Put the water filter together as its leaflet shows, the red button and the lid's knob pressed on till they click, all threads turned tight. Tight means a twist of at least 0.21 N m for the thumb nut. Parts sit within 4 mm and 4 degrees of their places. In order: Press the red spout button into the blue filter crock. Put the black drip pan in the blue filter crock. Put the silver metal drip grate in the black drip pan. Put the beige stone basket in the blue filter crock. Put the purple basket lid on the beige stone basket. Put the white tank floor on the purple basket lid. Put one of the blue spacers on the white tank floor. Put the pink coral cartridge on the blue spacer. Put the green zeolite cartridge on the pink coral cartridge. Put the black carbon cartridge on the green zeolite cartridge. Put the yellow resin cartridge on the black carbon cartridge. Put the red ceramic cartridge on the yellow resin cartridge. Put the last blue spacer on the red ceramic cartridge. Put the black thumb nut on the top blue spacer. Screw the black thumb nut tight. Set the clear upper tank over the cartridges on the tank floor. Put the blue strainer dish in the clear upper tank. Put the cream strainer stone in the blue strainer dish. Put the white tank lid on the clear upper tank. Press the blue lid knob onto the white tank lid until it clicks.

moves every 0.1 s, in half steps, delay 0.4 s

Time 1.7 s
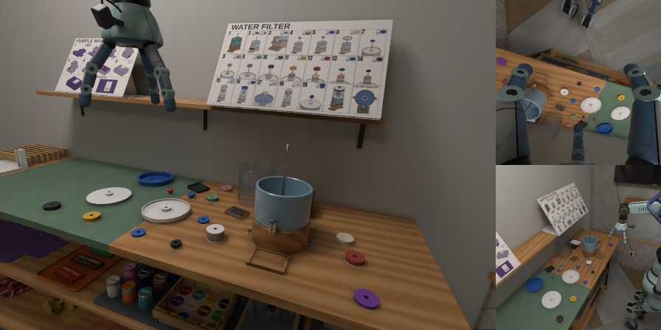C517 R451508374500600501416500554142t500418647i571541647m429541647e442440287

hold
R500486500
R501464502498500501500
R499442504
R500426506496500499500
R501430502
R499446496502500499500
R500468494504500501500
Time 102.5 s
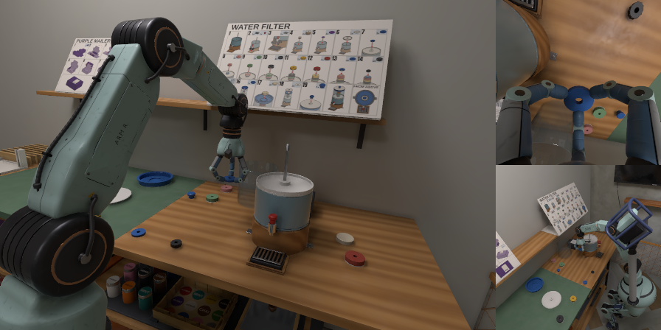C517 R492572460500600500416500554037t500474633i523513632m477514632e452485388

R552418485
R557424483
R567430479
R574442475500498500500
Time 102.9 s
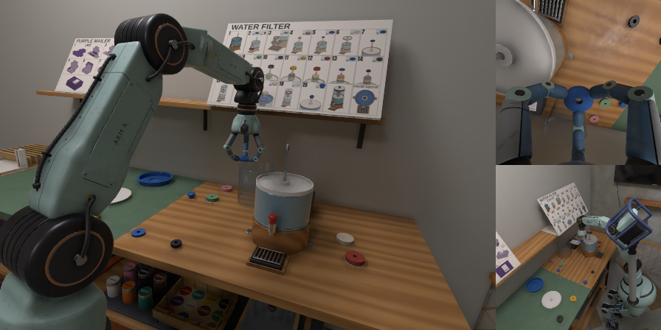C517 R503553457501600499416501555037t500474633i523513632m477514632e455485386

R575456472503498501500
R564478472503498501500
R549498475
R525504487500498500500
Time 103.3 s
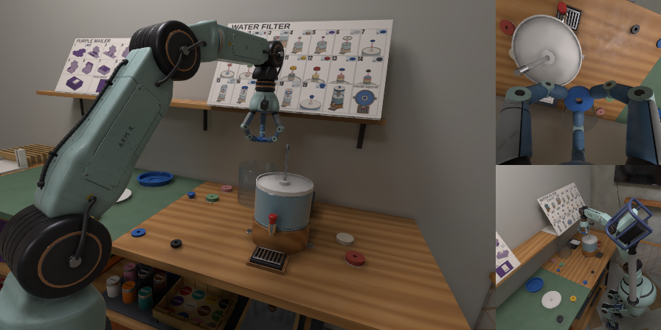C517 R518537452501600499416501554037t500474633i523513632m477514632e463488387

hold
hold
hold
hold
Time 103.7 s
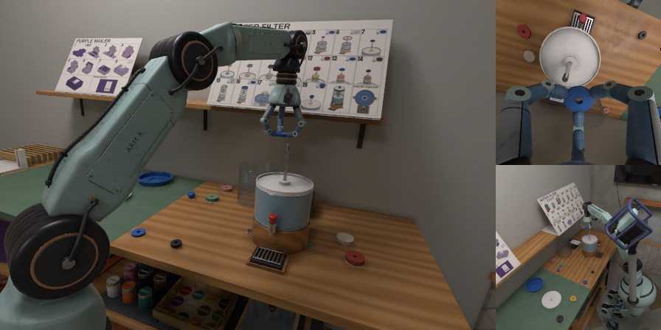C517 R528534447500600500415500553037t500474633i523513632m477514632e469492387

R509508489
R520514478
R521518476
R519522481499500498500
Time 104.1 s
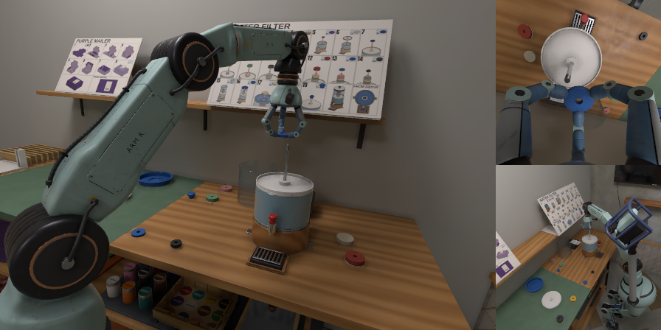C517 R528534447500600500415500553037t500474633i523513632m477514632e469492387

R509520490t500507496i491496496m509496496
R503516497
R500510500
hold
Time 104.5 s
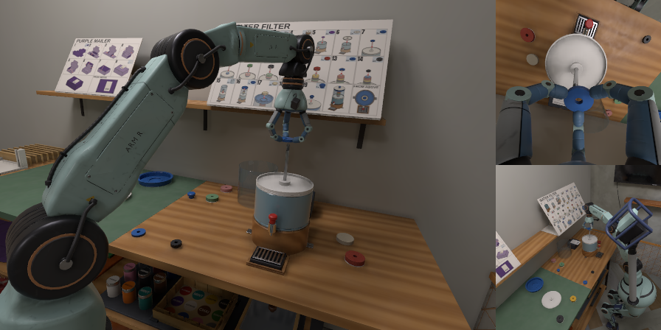C517 R532538443500600500415500553037t500474633i523513632m477514632e469490385

hold
R500522500
R500548500
R500562500
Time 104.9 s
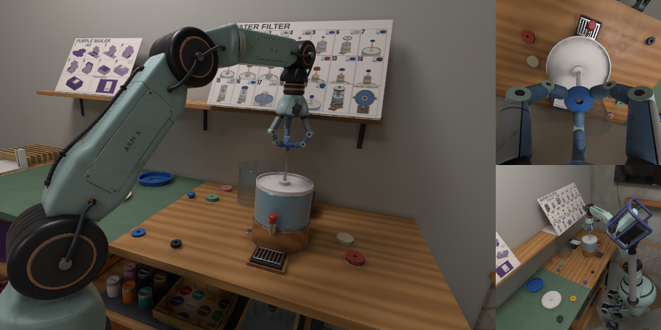C517 R533541443501600499415501553037t500475632i523513632m477514632e469490385

R500566500
R498562501
R498548501
R500524500
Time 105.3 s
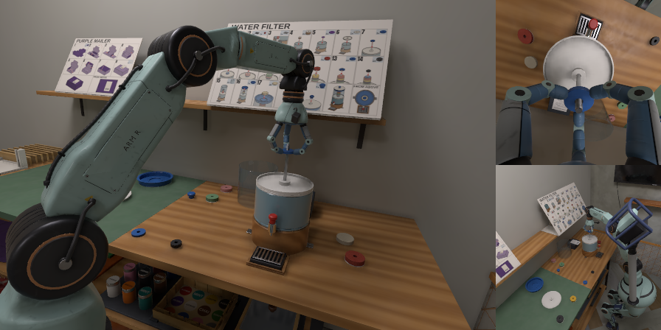C517 R533549443501600499415501553036t500475632i523513632m477514632e468489384

R500508500
hold
hold
Rt500505498i493498497m506496497
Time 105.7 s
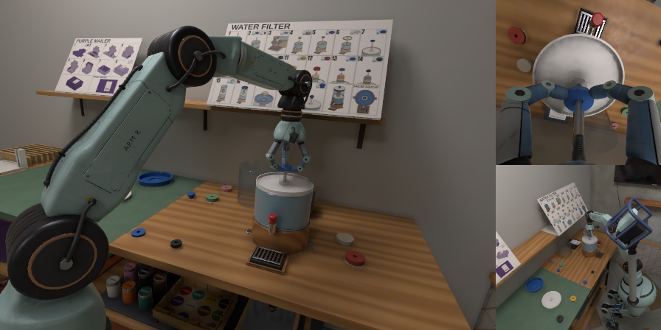C517 R533560443501600499415501553036t500475632i523513632m477514632e468490385

Rt500502499i498499499m502498499
Rt500499500i501500500m499500500
Rt500497500i503501500m498502500
Rt500495500i504502500m496503501
Rt500491504i507504504m493504505
Rt500493504i505503504m495502504
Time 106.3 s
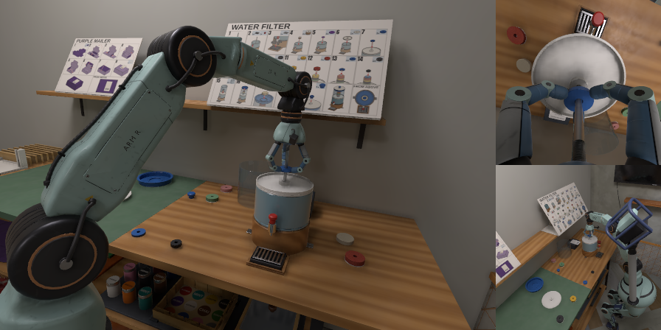C517 R533560442501600499415501553038t500475632i523514633m476514632e468490385

Rt500496503
hold
hold
R500498500
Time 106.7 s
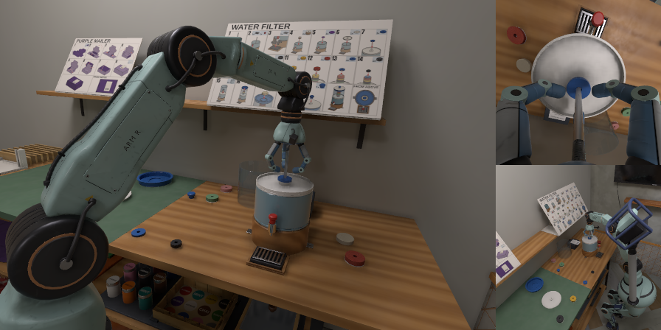C517 R533560443501600499415501553051t500467634i529516635m471518636e468490385

R500482500
R500462500
R501446502
R500438500
R500446500
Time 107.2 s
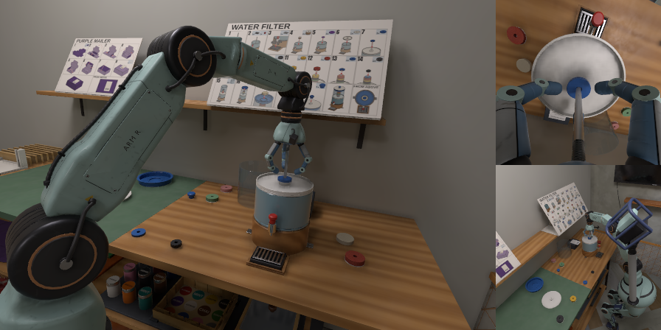C517 R533559443501600499415501553054t500465636i531517637m469518637e468489385

R500462500
R501480502
hold
R500500500
